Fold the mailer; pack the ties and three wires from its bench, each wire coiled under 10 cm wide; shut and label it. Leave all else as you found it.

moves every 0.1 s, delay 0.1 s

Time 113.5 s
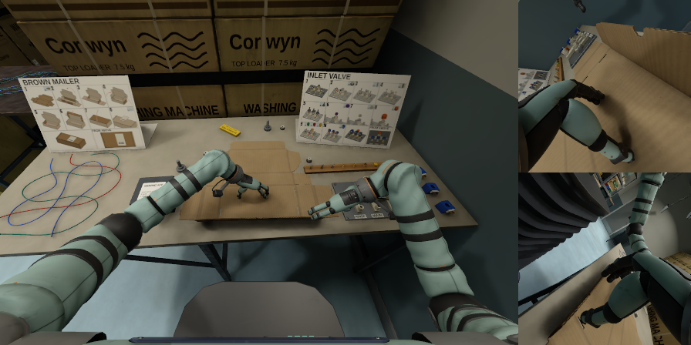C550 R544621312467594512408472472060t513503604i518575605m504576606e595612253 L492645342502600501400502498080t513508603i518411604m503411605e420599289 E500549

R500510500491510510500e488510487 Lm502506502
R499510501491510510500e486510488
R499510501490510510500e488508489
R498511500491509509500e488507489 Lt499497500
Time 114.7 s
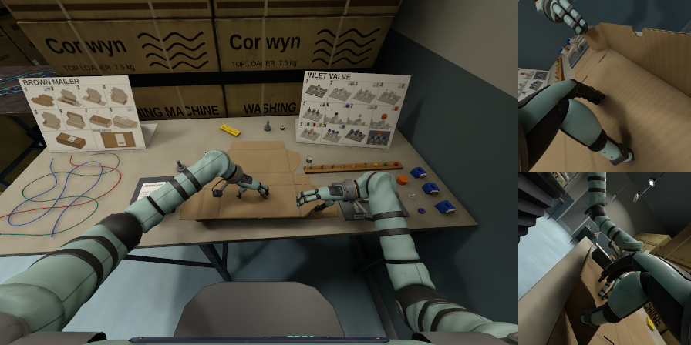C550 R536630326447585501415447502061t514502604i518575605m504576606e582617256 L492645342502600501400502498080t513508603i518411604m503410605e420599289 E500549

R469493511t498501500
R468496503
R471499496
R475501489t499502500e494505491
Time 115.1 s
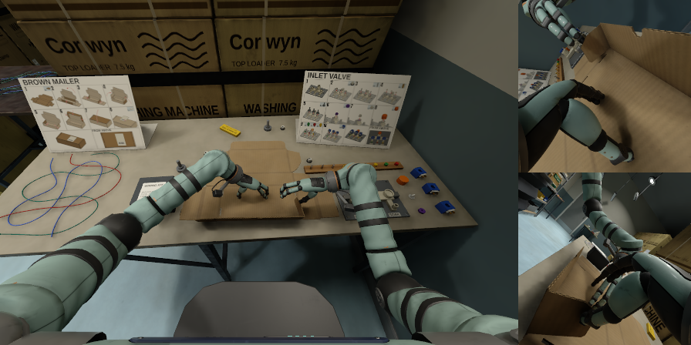C550 R523627330447585501415447502061t512502604i518575605m504576606e574618262 L492645342503600501400503498080t513508603i518411604m503410606e420599289 E500549

R480503485e499505487 Lm502507502
R485505484t500502500e501505485
R490505485t501502500e504503486
R493504488e503503489
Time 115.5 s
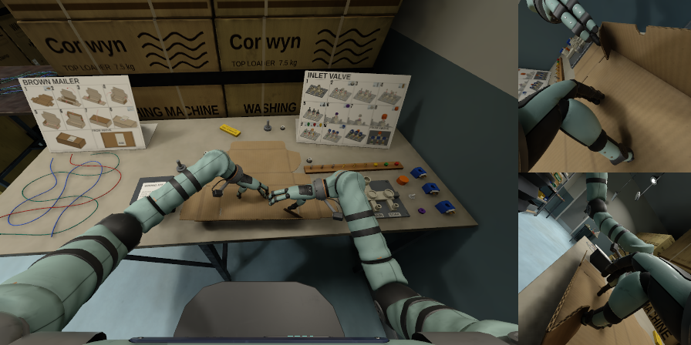C550 R515629324447585501415447502060t511503604i518575605m504576606e572620258 L492644342503600501400503498080t513508603i518411604m503410606e420599289 E500549

R496497501e501499502
R499488515 Lt500497501
R507475518t501501501
R516467516 Lm503507501
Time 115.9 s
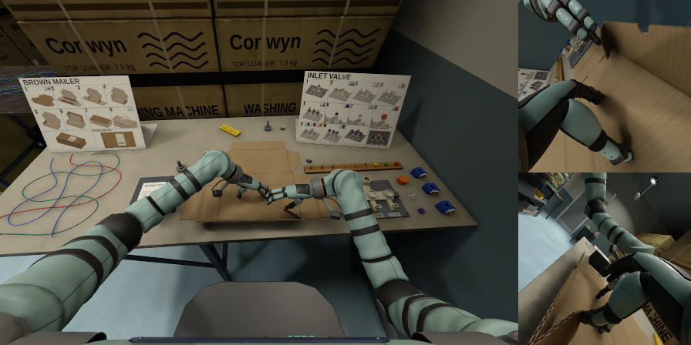C550 R514627326447585501415447502059t512504604i518575605m504576606e574619259 L492645342503600501400503498080t513508603i518411604m503410606e420599289 E500549

R529471516t501499500
R537481516 Lm502506501
R525490510
R508496503 Lm502506502
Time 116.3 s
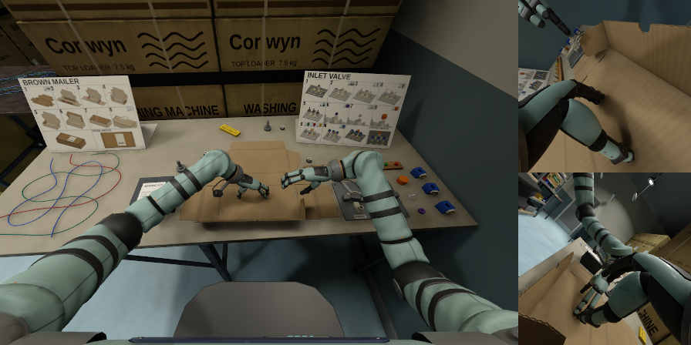C550 R526616332447585501415447502060t513503605i518575605m504576606e583613267 L492645342502600501400502498080t513508603i518411604m504411605e420599289 E500549

R500499500e496502500
Re496502499
hold
Lt499497500m502506503
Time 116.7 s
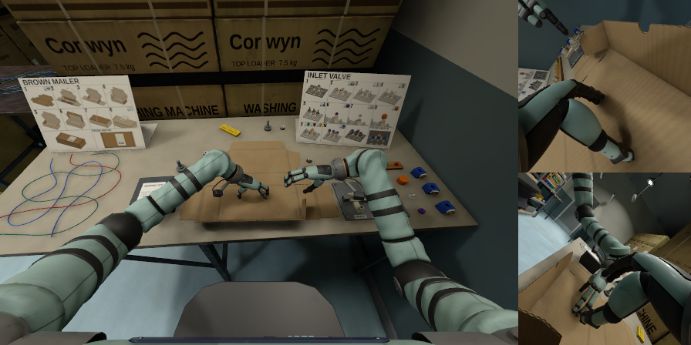C550 R527616332447585501415447502060t513503604i518575605m504576606e584612267 L492645342502600501400502498080t513508603i518411604m504410605e420599289 E500549

hold
Ri500502500m500498499
Rt500496500i498505500m500485495
Rt500491500i497510500m500471482
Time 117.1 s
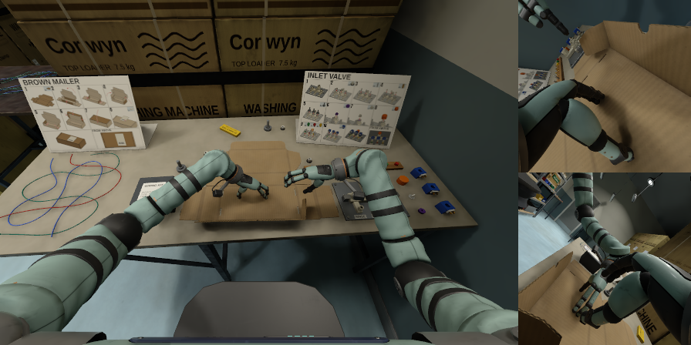C550 R527616332447585501415447502060t513503604i518576605m504575605e584612267 L492645342502600501400502498080t513507603i518411604m504410605e420599289 E500549

Rt500488499i496510499m501465465
Rt500490499i497508499m502476463
Ri498504499
hold
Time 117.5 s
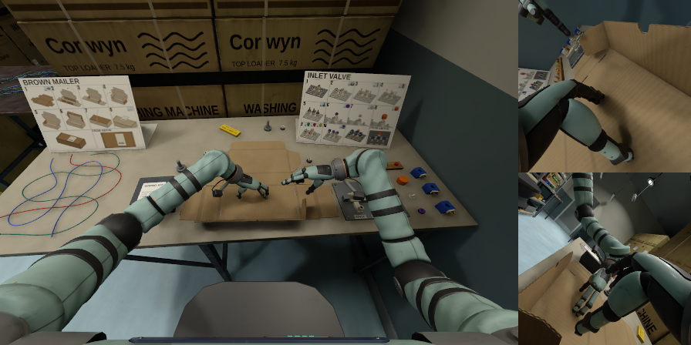C550 R527616333447585501415447502060t513491603i514588604m505538568e584612267 L492645342502600501400503498080t513507603i518411604m504410605e420599289 E500549

hold
hold
hold
R505504509500500497500t500507502i500498501
R510509518500499494500t500511499i499492501
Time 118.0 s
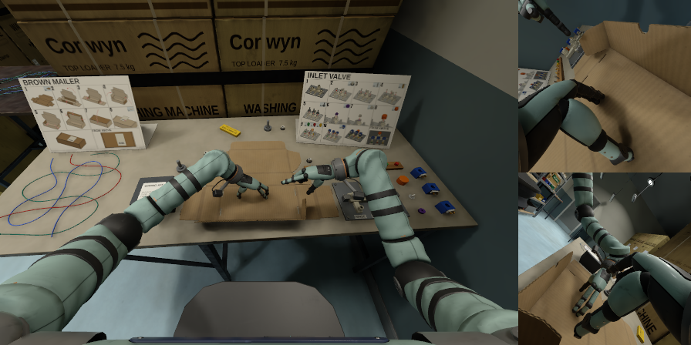C550 R527616333448585501415448502061t513489603i513589604m506537563e584612267 L492645342502600501400503498080t513507603i518411604m504410605e420599289 E500549

R512511521500499493500t500514494i500489497 Lm502507502
R512511521500499493500t500512489i500489493
R512511521500499492500t500510487i500488486
R512511521501500492500t500505495i500493493
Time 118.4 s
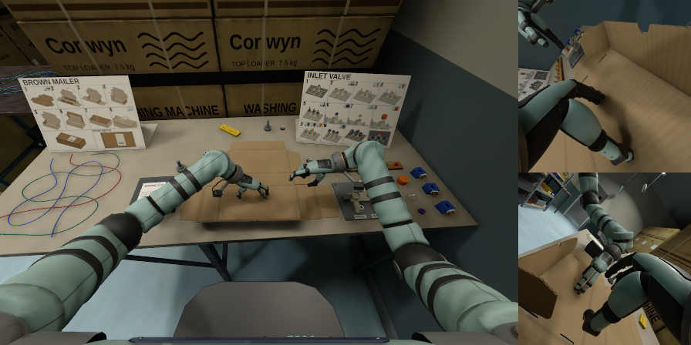C550 R532622342456590500410456500038t513506597i513575600m506537563e584608275 L492645342502600501400503498080t513508603i518411604m504410605e420599289 E500549

R512510521501500493500t500505499i500495500m500500499
R512510521500499493500t500499499i500500498
R512511521500499492500t500502499i500498499
R512511521501500492500t500509497i501491496m500500498
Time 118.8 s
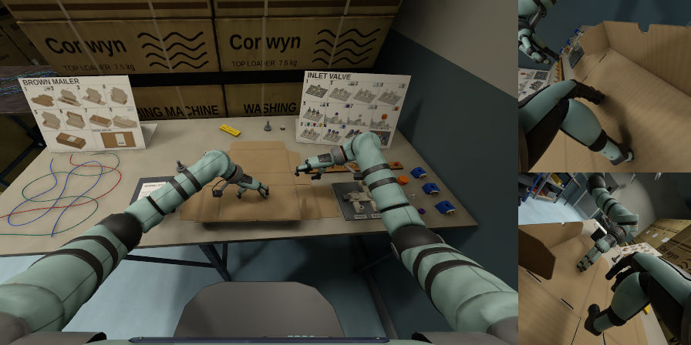C550 R538627351466594499406466499030t513510593i513569595m506537562e583602283 L492645342503600501400503498080t513508603i518411604m504410605e420599289 E500549

R511512520501500492500t500500498i500501497m500500501
R510514518500499492500t500500499i500501499m500500501
R509518515500499494500t500496499i499504499
R507521511501500496500i500501500
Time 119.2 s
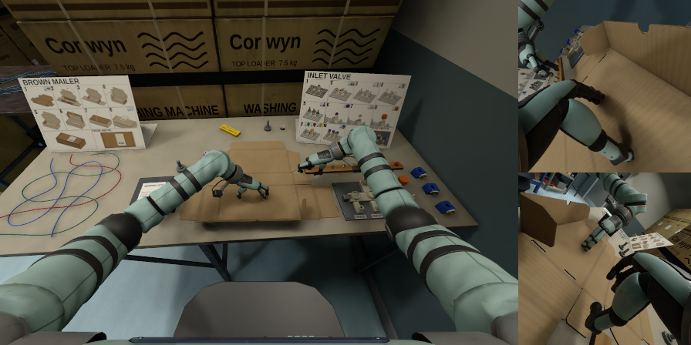C550 R543634360476597499403476497027t513512591i513567592m506537562e580595291 L492645342503600501400503498080t513508603i518411604m504410605e420599289 E500549

R503523506
R501523502
R500514500
R500504500500500499500
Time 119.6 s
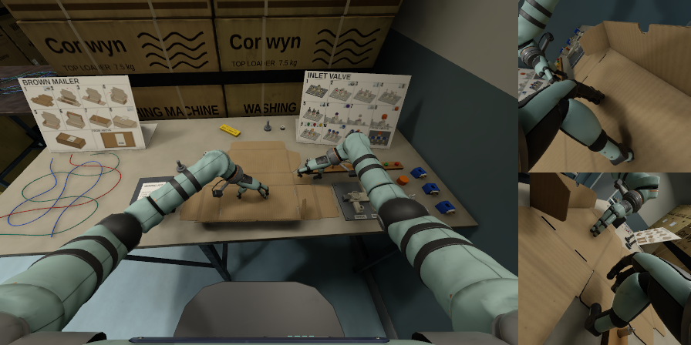C550 R544644362478598499402478498029t513511591i513568592m506537562e576592295 L492645342503600501400503498080t513508603i518411604m504410605e420599289 E500549

R500500500 Lm501507501
hold
hold
hold
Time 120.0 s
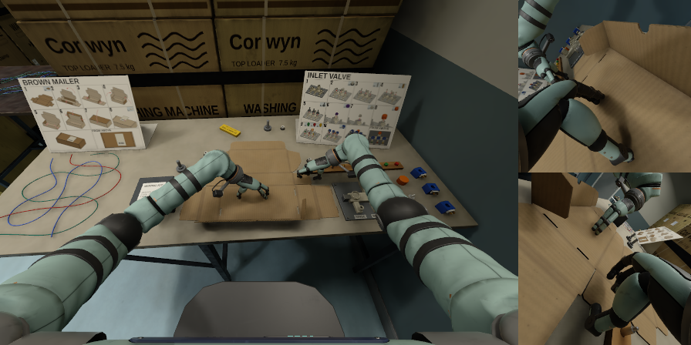C550 R544644362479598499402479497029t513511591i513568592m506537562e575592296 L492645342502600501400502498080t513508602i518411604m503410605e420599289 E500549

hold
hold
Lm502508503
hold
hold
hold
Lt500497501
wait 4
Lm502507503
hold
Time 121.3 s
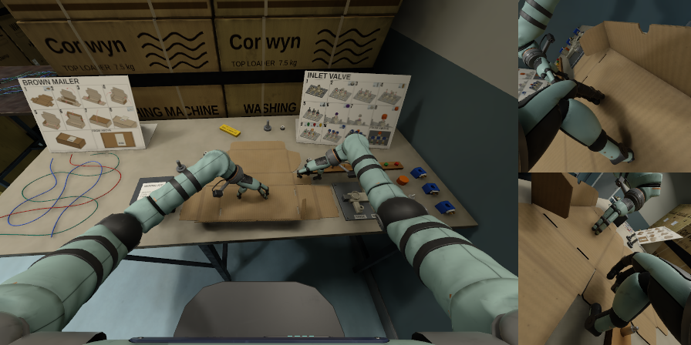C550 R544644362479598499402479498029t513511591i513568592m506537562e575592296 L492645342502600501400502498080t513508603i518411604m503411605e420599289 E500549

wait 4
Lm502507502
hold
hold
hold
Lm502506501
hold
hold
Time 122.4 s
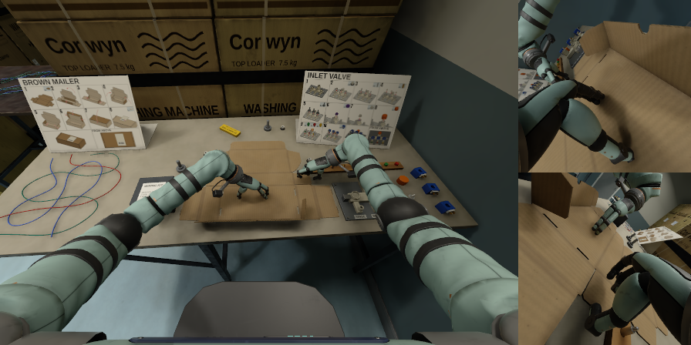C550 R544644362479598499402479497029t513511591i513568592m506537562e575592296 L492645342503600501400503498080t513508603i518411604m503411605e420599289 E500549

hold
hold
R500506500
R500511500
R497508500 Lt500497500
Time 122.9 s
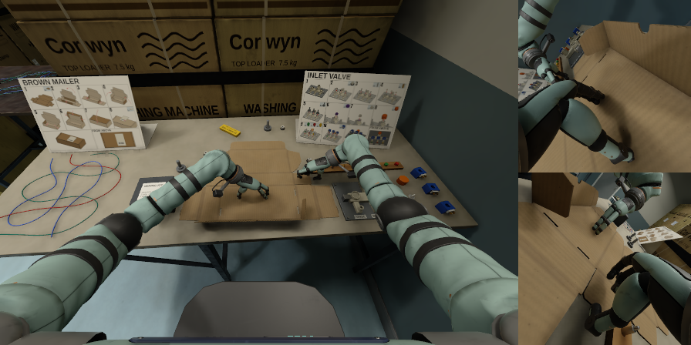C550 R544646362479598499402479498029t513511591i513568592m506537562e574592296 L492645342502600501400502498080t513508603i518411604m503410605e420599289 E500549

R494503499
R492503499 Lm502506503
R492502499
R493498499
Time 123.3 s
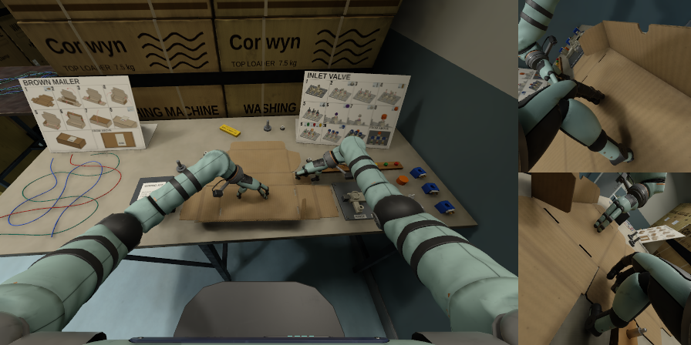C550 R543647363480598500402480498029t513511590i513568592m506537562e573592297 L492645342502600501400502498080t513508603i518411604m503410605e420599290 E500549

R495493499t500501500
R495488499t501503500
R493485499t500504499
R492485499
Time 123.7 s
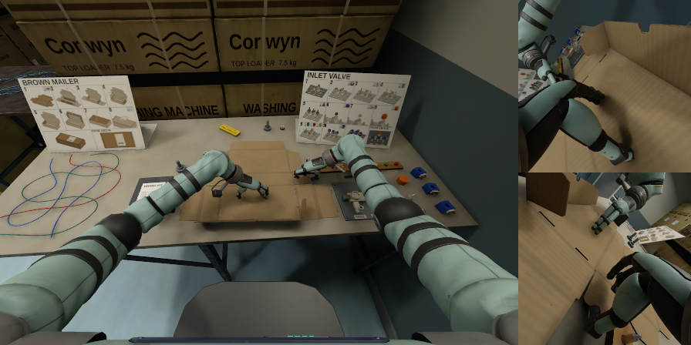C551 R541644362480598500402480498032t513508592i513568592m506537562e574593295 L491645342503600501400503498080t513508603i518411604m504411605e419599289 E500549

R490486499t500505498
R488487499t500506498
R485487499
R481488499t500507498 Lm501504502
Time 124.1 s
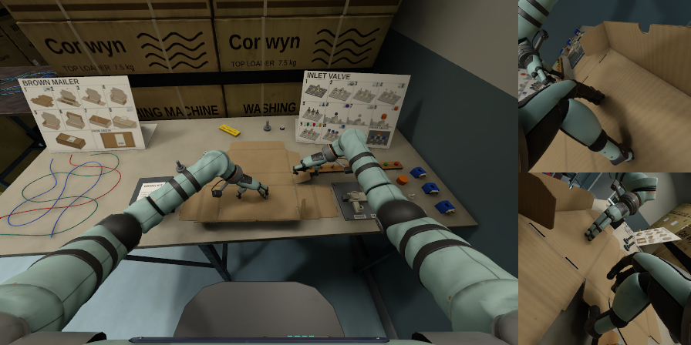C550 R539638362480598500402480498031t513508591i513568592m506537562e574593295 L491645342503600501400503498080t513508603i518411604m504411606e419600289 E500549

R479490498t500506498
R477494498
R476498499 Lm502503501
R478502499 Lm502503501
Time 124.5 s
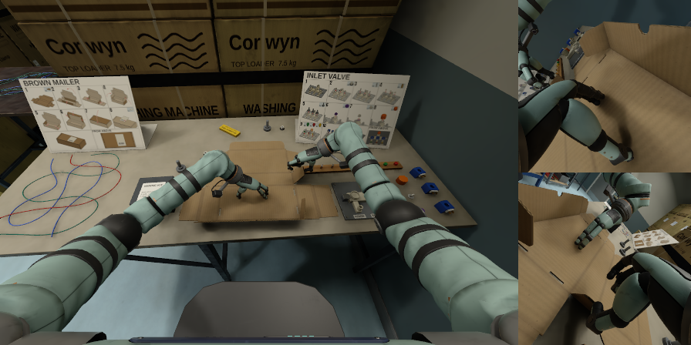C550 R533632363480598500402480498025t512514589i513568592m506537562e574594296 L491645342503600501400503498080t513507603i518411604m503412606e419600290 E500549

R480505499t502498501 Lm502503501
R482509500t502496502
R482512500t502493502 Lm502503502
R481515499t501490502
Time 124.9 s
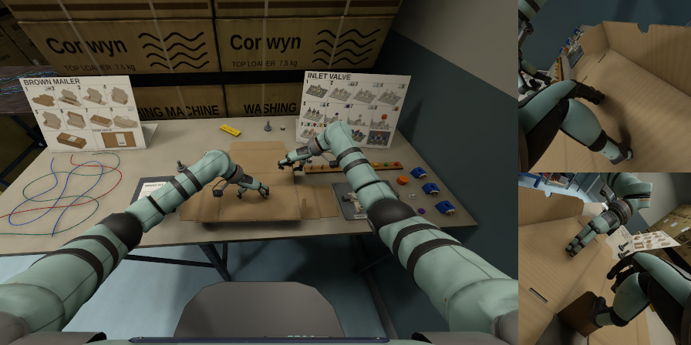C550 R525632362480598500402480497020t513520588i513568592m506537562e570594296 L492645342502600501400502498080t513506603i518411604m503410605e421599290 E500549

R480511499t500494501
R482512499t500496500
R485513499
R490513499t500498500
